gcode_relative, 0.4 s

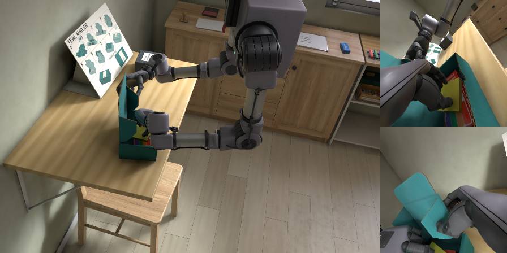R 440 -90 1140, 2 92 -38, 99 3 14, 28, tips 15 29 123, 23 72 124, 5 71 123, -11 40 63, -27 38 58. L 375 0 1050, 28 -19 -94, -18 95 -25, 33, tips 15 -22 125, 23 -70 125, 5 -70 125, -11 -41 66, -27 -38 59. Base. Camera 306 1209 2133, -7 -75 -66, -100 1 10

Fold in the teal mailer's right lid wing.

T1 G91 G1 X7.1 Y7.7 Z0.5 A0.0 B0.0 C0.0 S0.0
T1 M100 (thumb) 0.0 8.6 -2.5
T1 M100 (index) -1.3 -14.1 -4.3
T1 M100 (middle) 0.0 -12.8 -3.3
T1 M100 (ring) -0.1 0.0 -3.8
T1 M100 (little) -0.1 0.0 -3.0
T2 G91 G1 X0.4 Y0.5 Z0.1 A0.0 B0.0 C0.0 S43.6
